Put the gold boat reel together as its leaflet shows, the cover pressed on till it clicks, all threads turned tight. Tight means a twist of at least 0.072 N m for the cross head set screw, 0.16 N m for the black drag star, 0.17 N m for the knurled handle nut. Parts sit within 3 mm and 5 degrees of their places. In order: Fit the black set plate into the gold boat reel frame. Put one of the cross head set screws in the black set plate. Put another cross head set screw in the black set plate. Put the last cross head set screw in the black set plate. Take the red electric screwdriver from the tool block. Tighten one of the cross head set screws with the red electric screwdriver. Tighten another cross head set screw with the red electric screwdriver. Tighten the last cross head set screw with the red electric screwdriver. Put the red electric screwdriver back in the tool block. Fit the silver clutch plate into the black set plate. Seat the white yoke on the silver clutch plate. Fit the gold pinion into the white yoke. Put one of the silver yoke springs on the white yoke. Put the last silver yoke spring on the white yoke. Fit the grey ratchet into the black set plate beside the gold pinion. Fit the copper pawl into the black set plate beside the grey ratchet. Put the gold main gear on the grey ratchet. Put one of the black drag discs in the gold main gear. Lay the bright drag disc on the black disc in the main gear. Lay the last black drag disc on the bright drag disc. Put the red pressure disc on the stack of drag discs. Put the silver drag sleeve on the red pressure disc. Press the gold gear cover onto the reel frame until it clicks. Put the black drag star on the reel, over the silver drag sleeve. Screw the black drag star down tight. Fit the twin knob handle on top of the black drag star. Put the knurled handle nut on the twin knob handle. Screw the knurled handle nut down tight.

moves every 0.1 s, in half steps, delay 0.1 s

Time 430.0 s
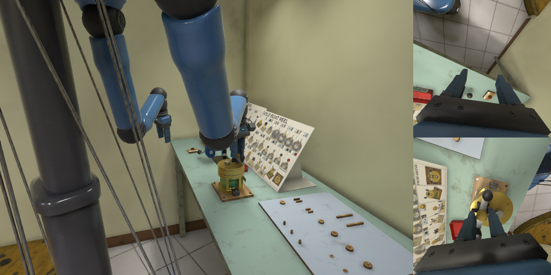C517 R528592485500600500429500429029e506544408 L441593550502599514440490579064e429557465

R500500500500392500500
R500498500500392500500
R500498500500394500500
R500500500500394500500
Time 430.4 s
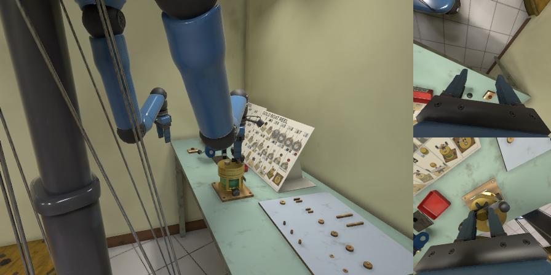C517 R528592485500600500515500401029e506544409 L441593550502599514440490579064e429557465

R500500500500398500500
R498500499500424500500
R498500499500454500500
R501500498500478500500
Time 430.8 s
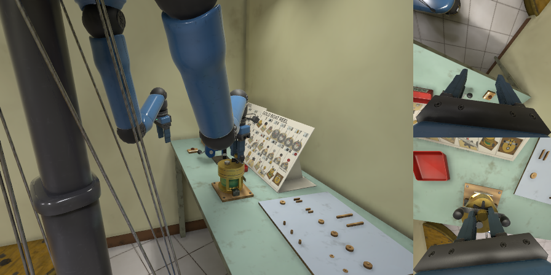C517 R528592485500600499565500424029e506544409 L441593550502599514440490579064e429557465

hold
hold
R500498500500500500471
hold
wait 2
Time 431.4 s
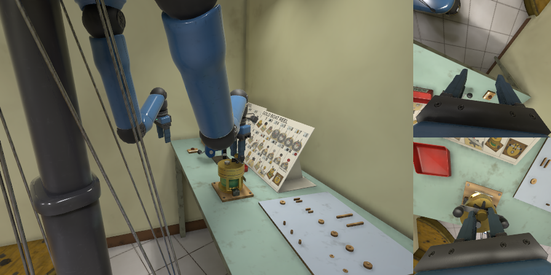C517 R528592484500600499570500428029e506544409 L441593550502599514440490579064e429557465

hold
hold
R500500500500508500500
R500500500500544500500
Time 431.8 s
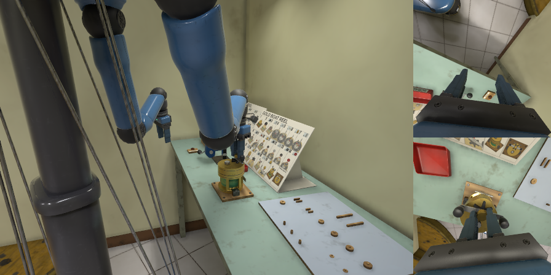C517 R528592485500600500569500427023e506544409 L441593550502599514440490579064e429557465

R500500500500582500500
R500500500501598498500
R500500500501600498500
R500500500500602500500
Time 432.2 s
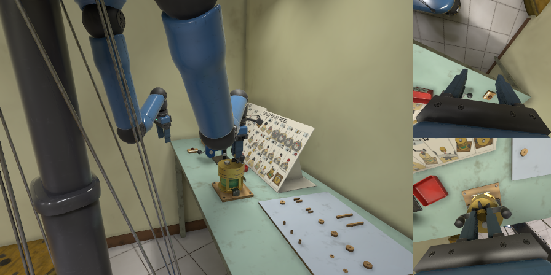C517 R528592485500600500514500401023e506544408 L441593550502599514440490579064e429557465

R500500500500602500500
R500500500500600500500
R500500500500602500500
R500500500500602500500
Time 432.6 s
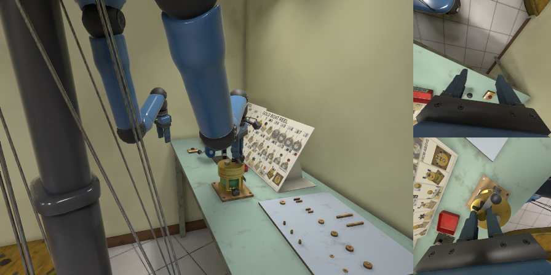C517 R528592484500600500440500420023e506544408 L441593550502599514440490579064e429557465

R500500500500602500500
R500500500500602500500
R500500500501600498500
R500500500501600498500
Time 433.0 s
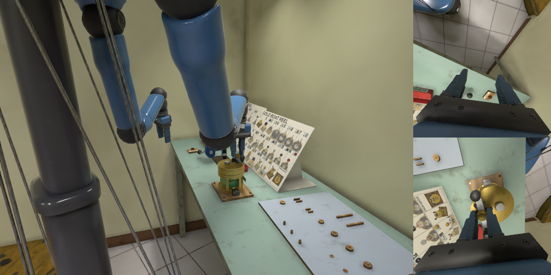C517 R528592484500600500401500486023e506544408 L441593550502599514440490579064e429557465

R500500500500602500500
R500500500500602500500
R500500500500602500500
R500500500500602500500
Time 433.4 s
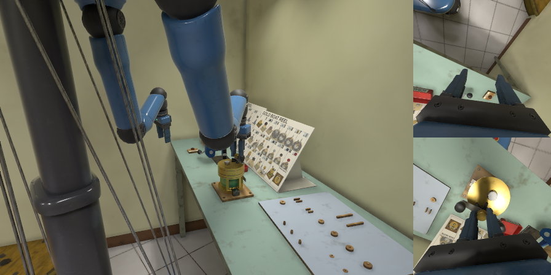C517 R528592484500600500420500560023e506544408 L441593550502599514440490579064e429557465

R500500500500600500500
R500500500500600500500
R500500500500602500500
R500500500500602500500
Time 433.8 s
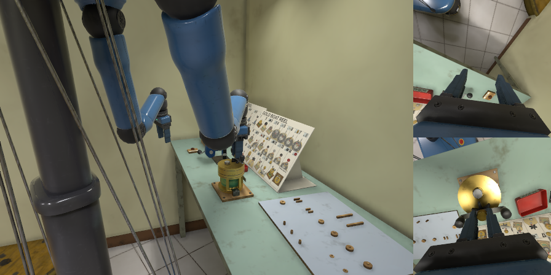C517 R528592484500600500486500599023e506544408 L441593550502599514440490579064e429557465

R500500500500602500500
R500500500500602500500
R500500500500600500500
R500500500500600500500
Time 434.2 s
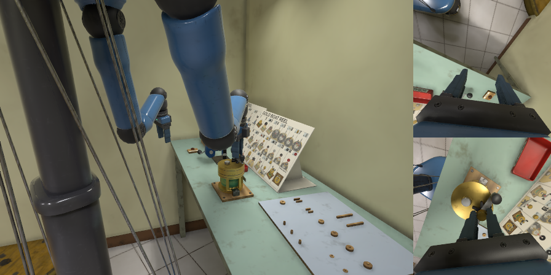C517 R528592485500600500560500580023e506544408 L441593550502599514440490579064e429557465

R500500500500602500500
R500500500500602500500
R500500500500594500500
R500500500500558500500
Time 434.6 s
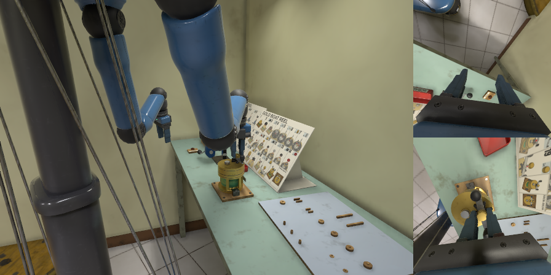C517 R528592485500600500600500507023e506544408 L441593550502599514440490579064e429557465

R500500500500520500500
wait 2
R500500500500500500510
R500500500500500500506
hold
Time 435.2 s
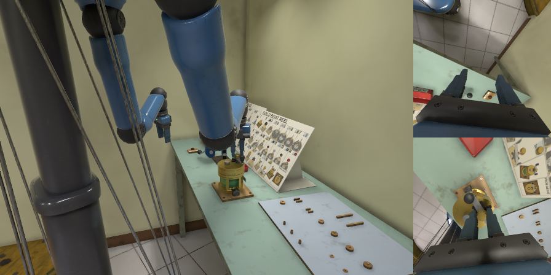C517 R528592485500600500600500498023e506544408 L441593550502599514440490579064e429557465

hold
R500500500500492500500
R500500500500454500500
R498500499500414500500
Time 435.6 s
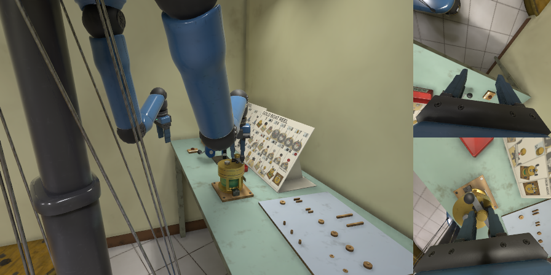C517 R528592485500600500600500505029e506544408 L441593550502599514440490579064e429557465

R498498499500396500500
R500498500500394500500
R500500500500394500500
R501500498500394500500
